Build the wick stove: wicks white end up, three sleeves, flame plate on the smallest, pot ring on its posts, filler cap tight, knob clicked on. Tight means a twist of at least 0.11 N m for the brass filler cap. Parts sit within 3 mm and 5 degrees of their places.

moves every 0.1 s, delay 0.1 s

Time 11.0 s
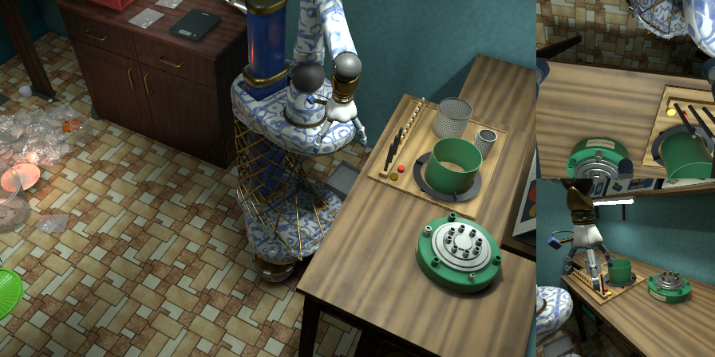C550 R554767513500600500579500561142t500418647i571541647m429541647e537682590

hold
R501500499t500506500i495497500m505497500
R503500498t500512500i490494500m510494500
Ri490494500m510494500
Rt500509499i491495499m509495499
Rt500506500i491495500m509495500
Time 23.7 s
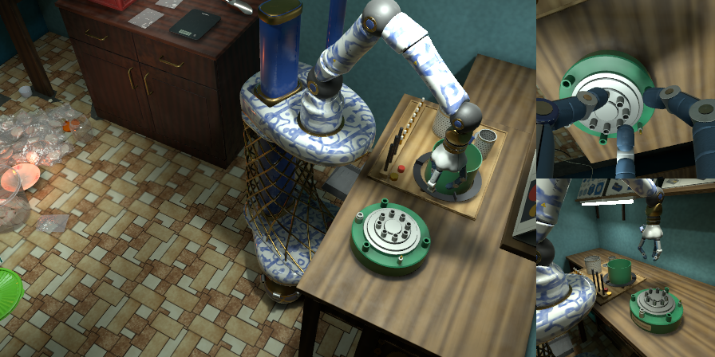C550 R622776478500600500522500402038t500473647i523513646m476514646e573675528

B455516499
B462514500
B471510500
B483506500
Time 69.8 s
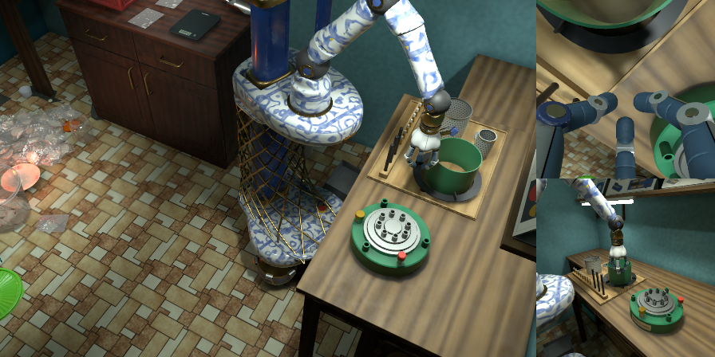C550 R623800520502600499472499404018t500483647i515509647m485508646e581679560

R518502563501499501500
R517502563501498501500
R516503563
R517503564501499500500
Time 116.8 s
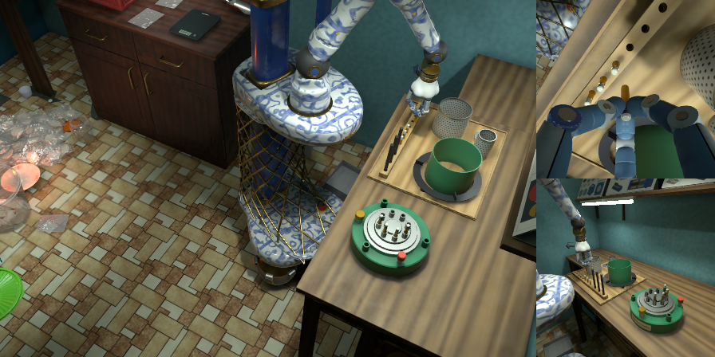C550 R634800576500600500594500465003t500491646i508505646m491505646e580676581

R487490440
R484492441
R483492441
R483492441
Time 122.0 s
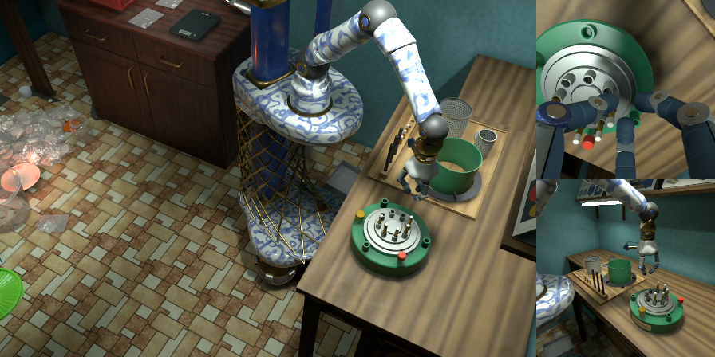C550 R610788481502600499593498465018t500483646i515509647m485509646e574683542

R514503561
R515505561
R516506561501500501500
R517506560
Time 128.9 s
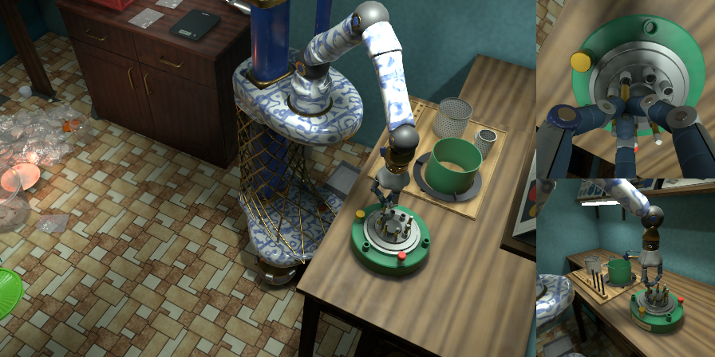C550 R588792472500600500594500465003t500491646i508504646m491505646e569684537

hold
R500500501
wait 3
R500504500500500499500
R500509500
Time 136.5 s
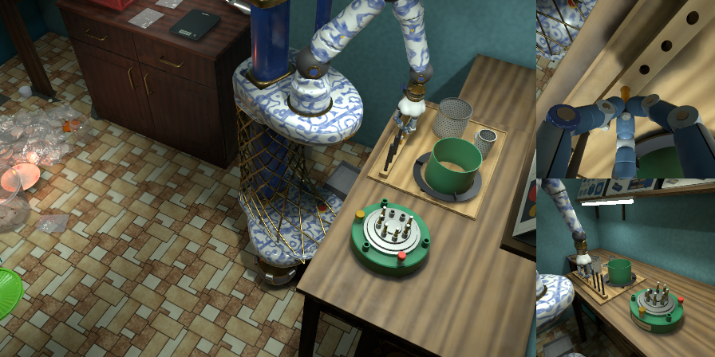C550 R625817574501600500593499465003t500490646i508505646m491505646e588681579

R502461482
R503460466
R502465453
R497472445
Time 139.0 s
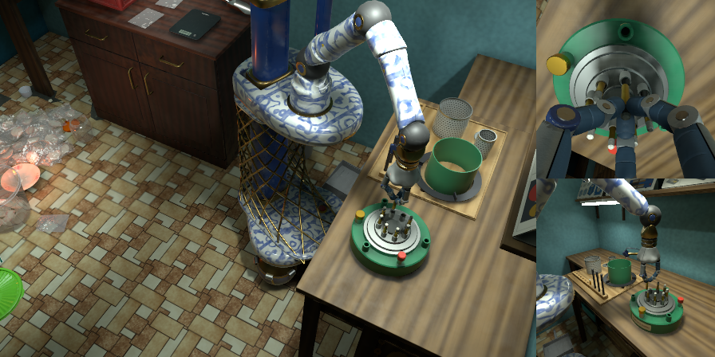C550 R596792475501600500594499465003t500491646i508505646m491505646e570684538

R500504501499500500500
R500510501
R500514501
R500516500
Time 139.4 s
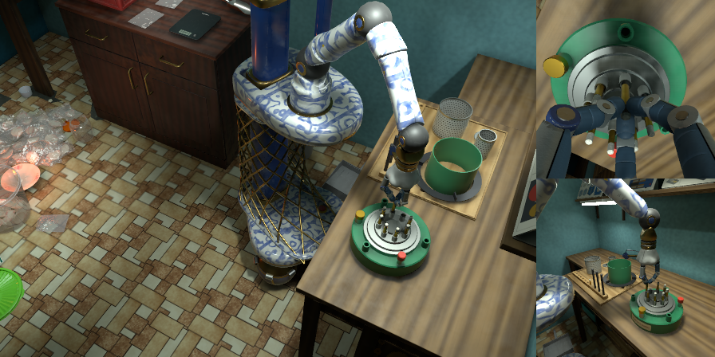C550 R596795475501600499594499465003t500491646i508505646m491505646e571684538

R500516500
R500515500
R500509500
hold
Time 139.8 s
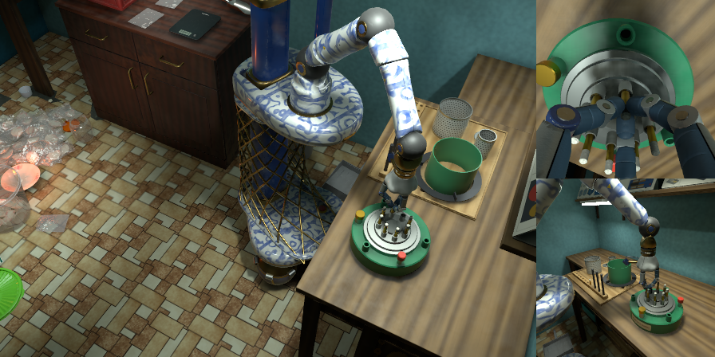C550 R596801475501600499594499465003t500491646i508505646m491505646e572687535

hold
hold
Rt500508496i490493494m512493493
Rt500503499i496497498m504498498
Rt500499500i501500500m499500500
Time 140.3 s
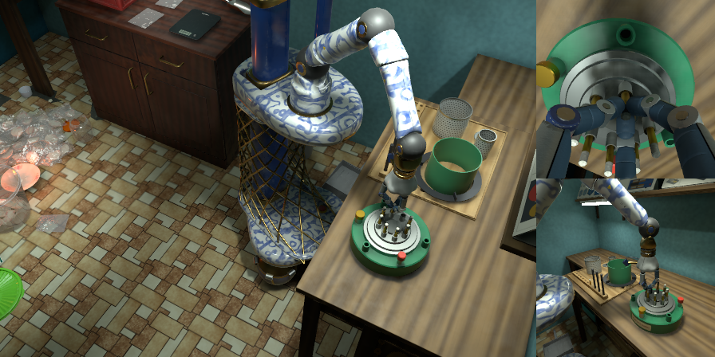C550 R596801475501600499594499465003t500490646i508505646m491505646e572687535

Rt500499500i501501500m499501500
Rt500498500i501501500m499501500
Ri501501500m499501500
Rt500499499
hold
R500498500t500498500i502501500m498501500
R500490500t500496501i504502500m496502500
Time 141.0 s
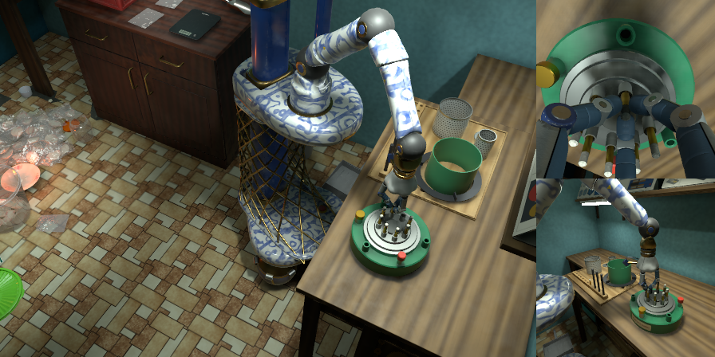C550 R596801475501600499594499465009t500488645i511506647m489506646e572687535

R501480502t500496501
R505474513i503502500
R511474527t500498500
R518481540t500499500
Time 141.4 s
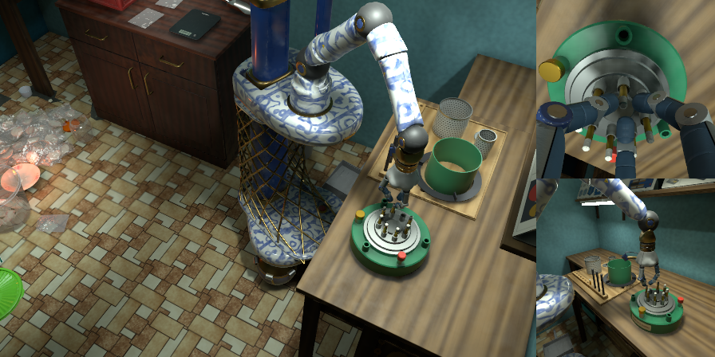C550 R597794477501600499594499465017t500484646i514508647m486508646e571684539

R522490550
R523498554
R523502555
R524504555
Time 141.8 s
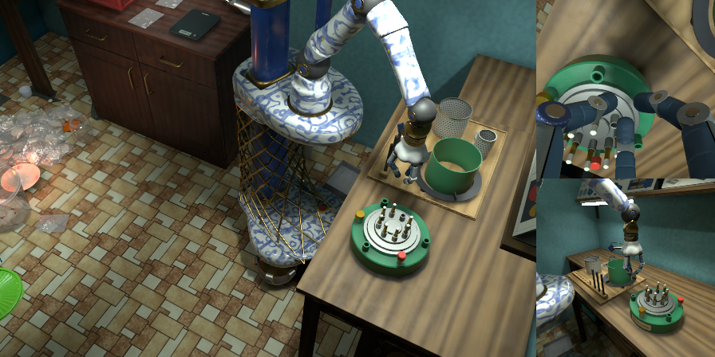C550 R606789497501600498594498465018t500483646i515509647m485508646e570676552

R524504555
R523505555502500501500
R522505555
R523504556501500500500
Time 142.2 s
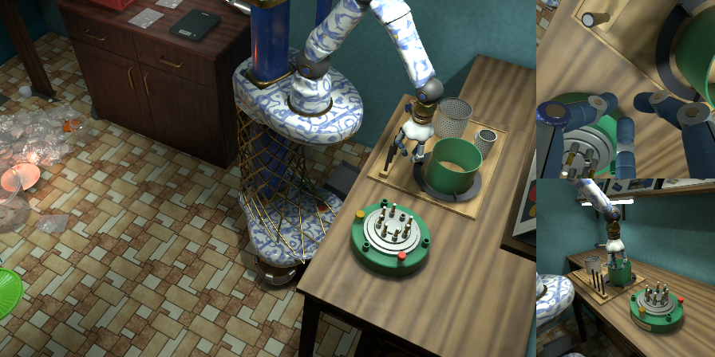C550 R615791521500600499594499465018t500483646i515509647m485508646e570673562

R523503556
R521506555
R516511555
R505521551e512503518
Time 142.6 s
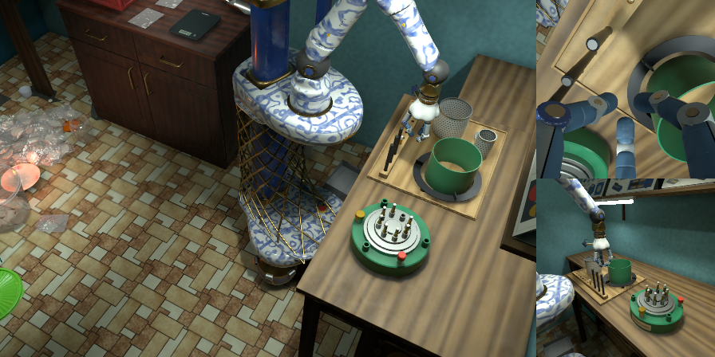C550 R625793544500600499593499464018t500483646i515509647m485508646e573673570

R494530546
R488535534
R487535522501500500500
R490528512
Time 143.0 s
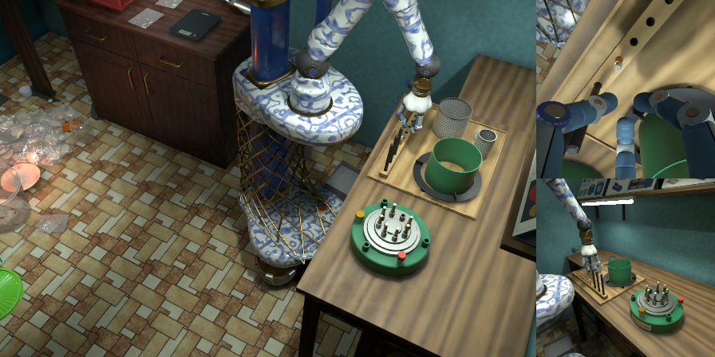C550 R624805563500600499594499465018t500483646i515509647m485508646e579675577

R495520505
R498510501
hold
R500500500
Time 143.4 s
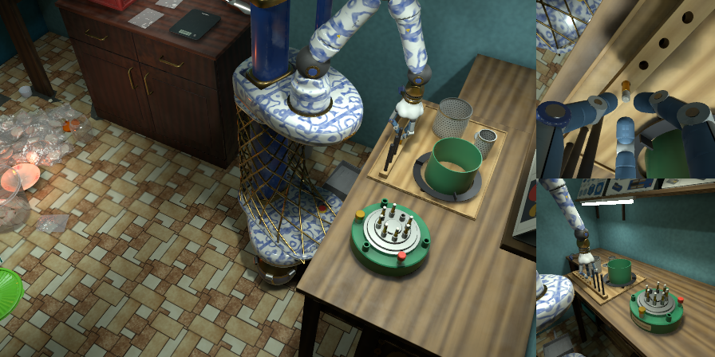C550 R621814566500600499594500465018t500483646i515509647m485508646e585679577

hold
hold
hold
R500506500
R500512500
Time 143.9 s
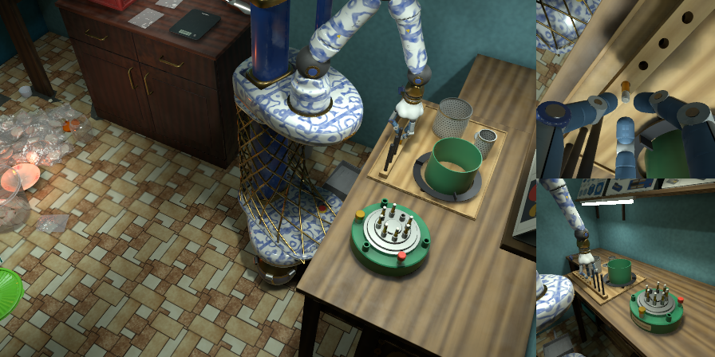C550 R621814567500600500594500465018t500483646i515509647m485508646e585679576

R500514500
R500511500t500502500i498498500m502499500
R500508500t500504500i496497500m504498500
R500506500t500504500
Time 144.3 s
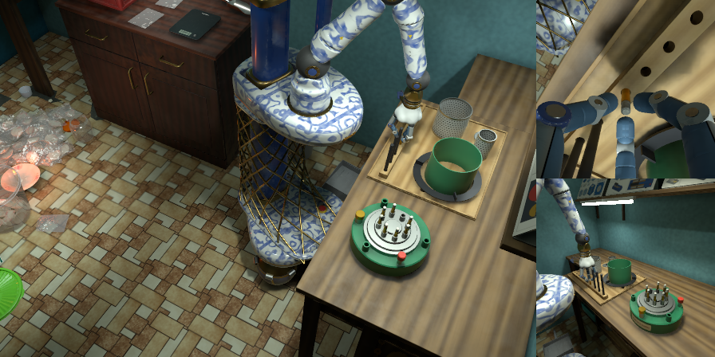C550 R621819567500600500593500465017t500484646i514508647m486508646e589682575

Rt500504500i496498500m504498500
Rt500504500i495498500m504498500
Rt500504500i495498500m504498500
Rt500504500i495497500m504497500
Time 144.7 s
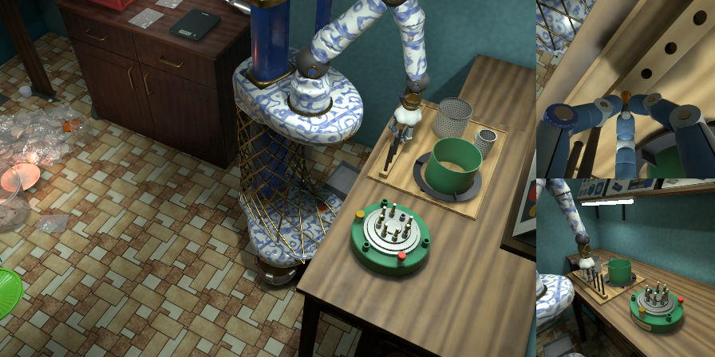C550 R621821567500600500594500465006t500489647i509506647m490506647e590683575

Rt500502498i496497497m504498497
Rt500507496i490494493m510494493
Rt500512493i484491489m516491489
Ri484491489
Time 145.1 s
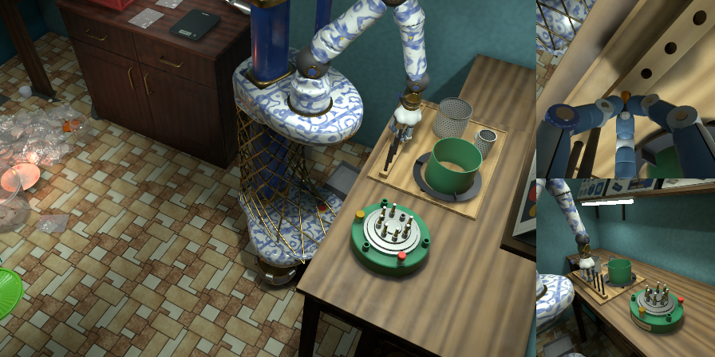C550 R621821567500600500594500465004t500489646i508505646m491505646e590683575

R500499500
R500494500
R500488500
R500484500
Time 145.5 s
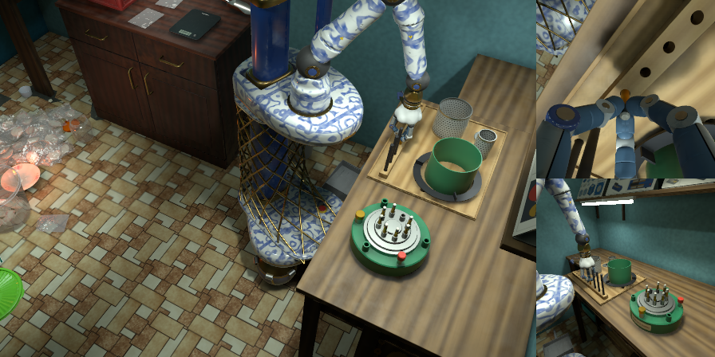C550 R621818567500600500594500465003t500490646i508505646m491505646e588681576

R501481499
R506474491500502500500
R512466482500505500500
R516466468500509500500
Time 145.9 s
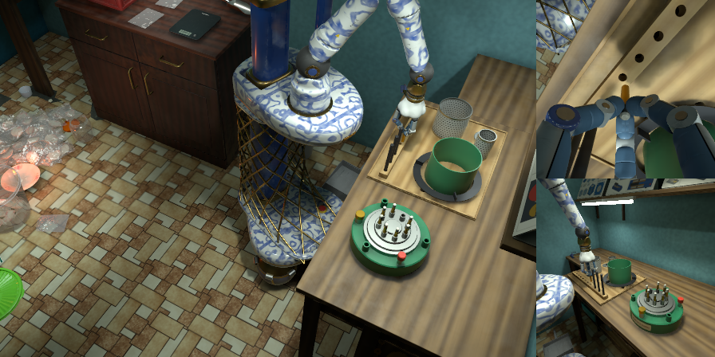C550 R623809564501600500593499463003t500490646i508505646m491505646e583678576

R516470457500511500500
R508477448500512500500
R496482444500512500500
R486486444500512500500
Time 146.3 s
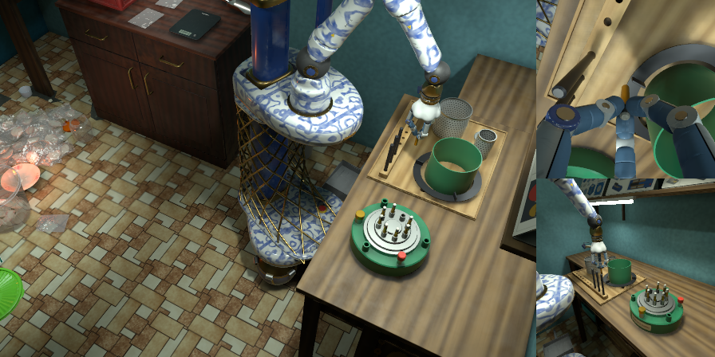C550 R628798546501600500586499448003t500490646i508505646m491505646e578675572

R481489444500512501500
R481490444499512501500
R482489444499512500500
R482488445499512500500
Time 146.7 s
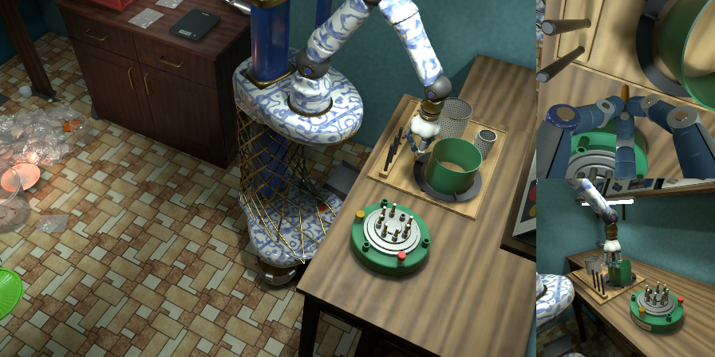C550 R620793522500600500575500434003t500490646i508505646m491505646e576675563

R482488444499512500500
R481488444500511500500e503509481
R481489445500512500500e503510479
R481491445499512500500e503512476
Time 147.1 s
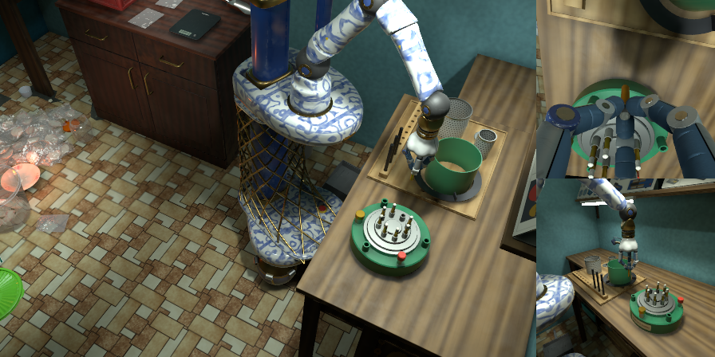C550 R613788498500600501563500422003t500490646i508505646m491505646e575678555

R481495446499511500500
R483502452499510500500t500512493i486491490
R486509460499508500500
R492514475
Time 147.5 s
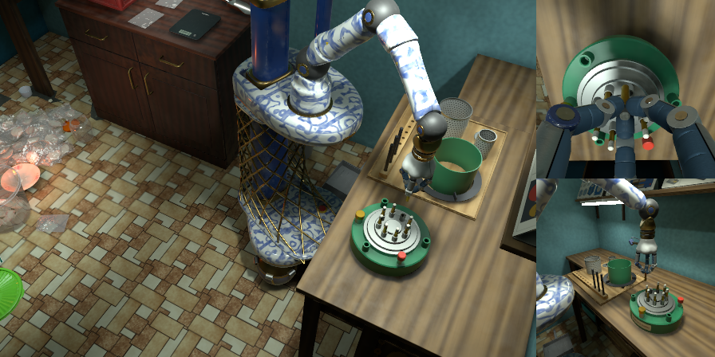C550 R605787476500600500549500413003t500490646i508505646m491505646e577684543

R497515488499502500500
R499509497
hold
hold
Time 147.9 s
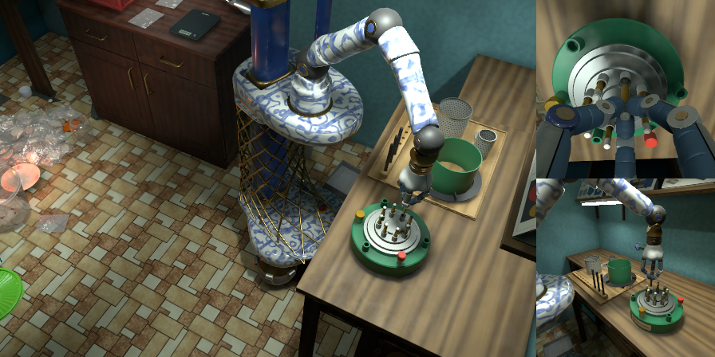C550 R604792471500600500547500412003t500490646i508505646m491505646e578689538

hold
R501505500
R501510501
R501514501499500499500
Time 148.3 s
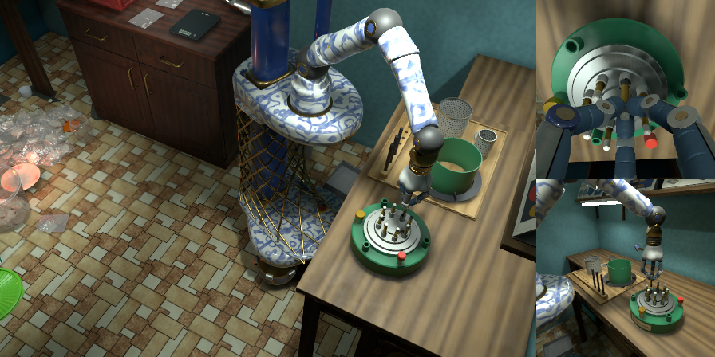C550 R604793471500600499547499412003t500490646i508505646m491505646e578689538

R500516500
R500516500
R500515500
R500509501
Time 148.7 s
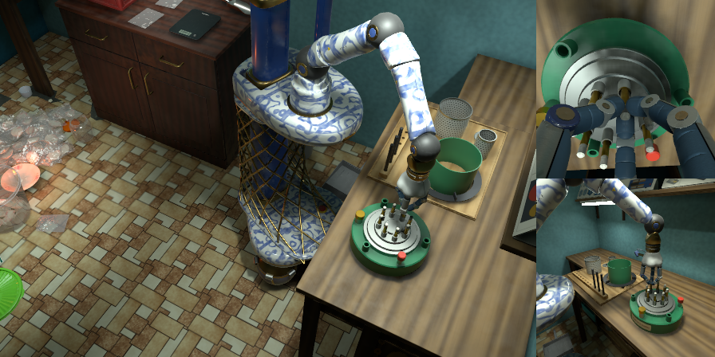C550 R604800471501600499547498412003t500490646i508505646m491505646e579691536

R500503500
hold
hold
Rt500506497i493495496m508496496
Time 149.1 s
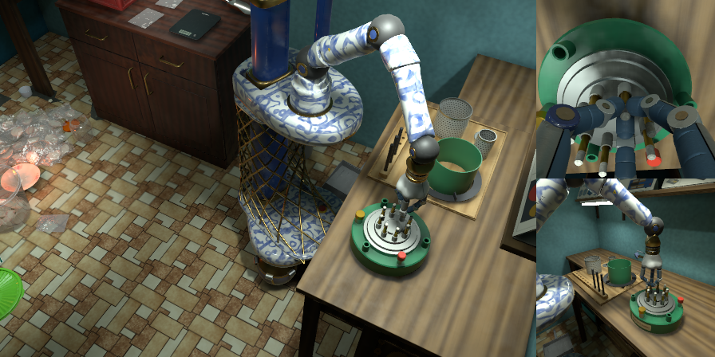C550 R604801472501600498547498412003t500490646i508505646m491505646e580692535

Rt500500501i499500500m501500500
Rt500499500i501500500m499500500
Rt500498500i501501500m499501500
Rt500498499i502501499m498501499
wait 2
Ri502501500
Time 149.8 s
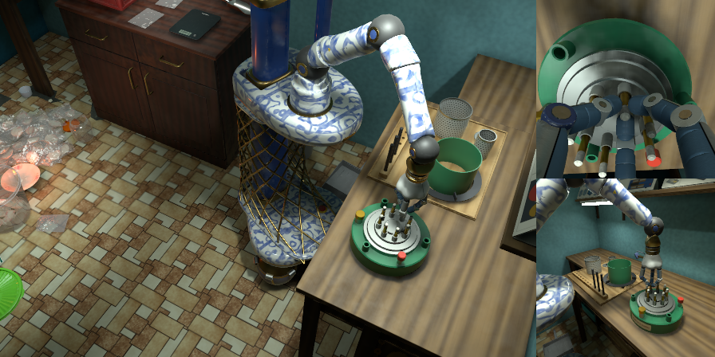C550 R604801472501600498547498412009t500487646i510506646m489506646e580692535

R500494500t500497501i504502501m497502501
R500485500t500496501m497502501
R506477506t500493501i506503501m494504501
R516473516t500489500i510505500m490506500
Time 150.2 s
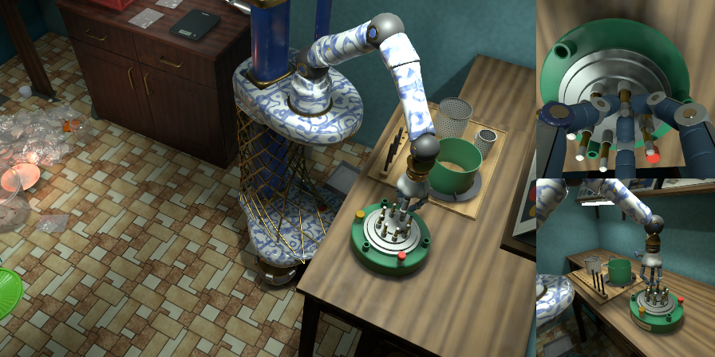C550 R604798471501600498547498412014t500485646i513508646m487507646e579691536

R527477527501499501500t500485500i513508500m487508500
R537485536t500483500i516509500m484509500
R542493540t500482500i517510500m484509500
R544498542t500485500i514508500m486508500
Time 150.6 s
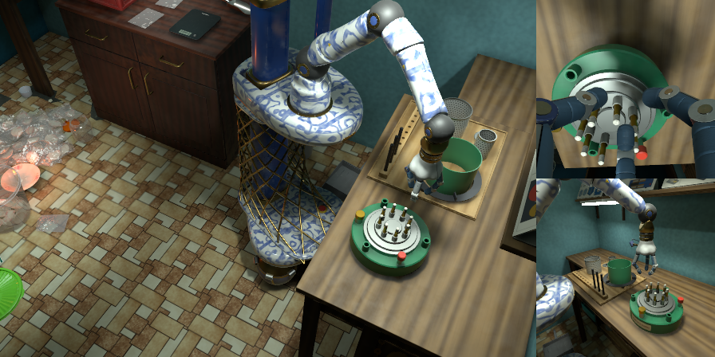C550 R615789482500600499548499412043t500470647i525515647m475515646e581686545

R544501542
R544504542
R543505542e519506521
R543506542
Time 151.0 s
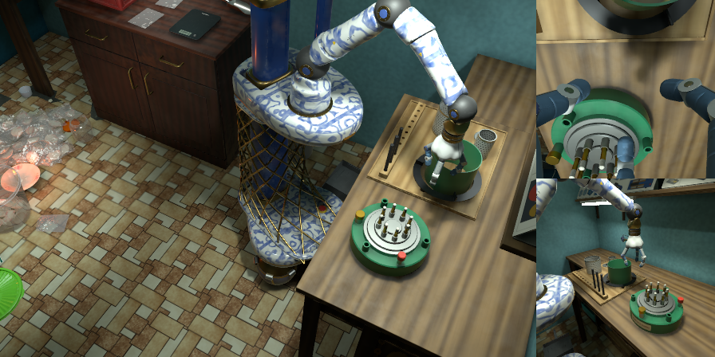C550 R633790500500600499548499412073t500455647i538522647m461522646e587686554

R544505542
R544505541
R543504542
R543503542501500499500
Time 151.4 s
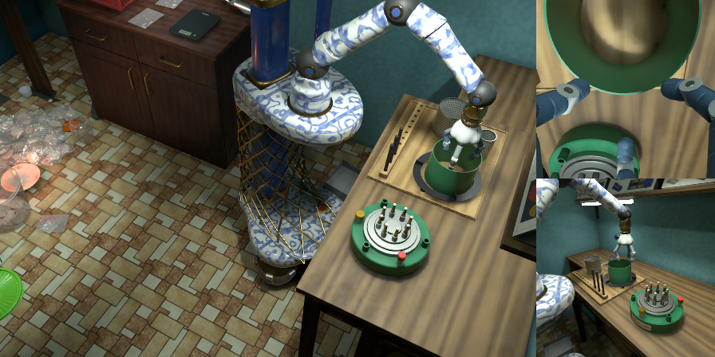C550 R652792517500600499548499412074t500455647i539522647m461523646e595690562

R543503542
R543504542
R543505542
R543507541
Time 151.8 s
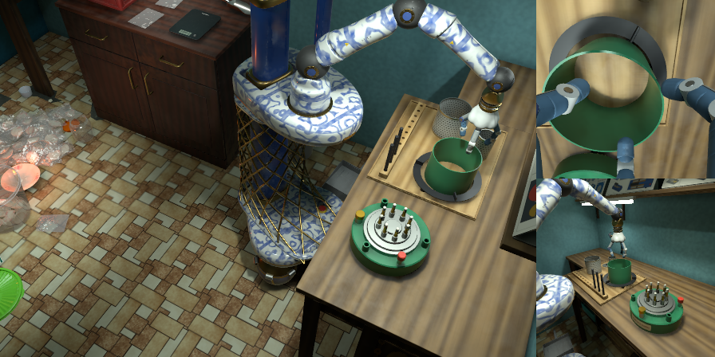C550 R670793536500600500548500412074t500455647i539522647m461523646e604697569

R540511538
R534515533
R524517523
R514517513
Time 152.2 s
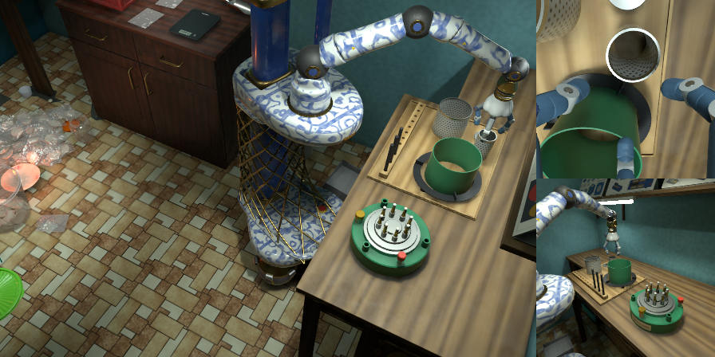C550 R687798552500600500547500412074t500455647i539522647m461523646e613710574

R506513505
R502506501
hold
hold
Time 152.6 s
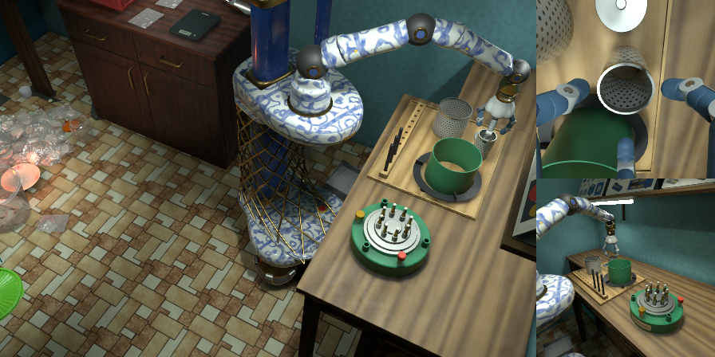C550 R691803556500600500548500412074t500455647i539522647m461523646e616716575

hold
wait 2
R499499499
hold
hold
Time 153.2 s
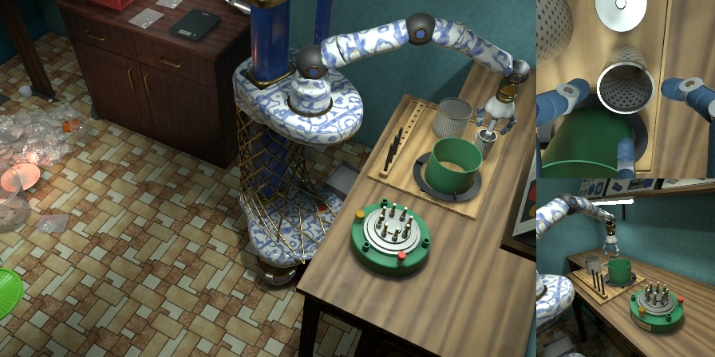C550 R691803555501600500548499412074t500455647i539522647m461523646e616715575

hold
R503507504
R506514508
R505519507
R501518503t500503500i498499500m502499500
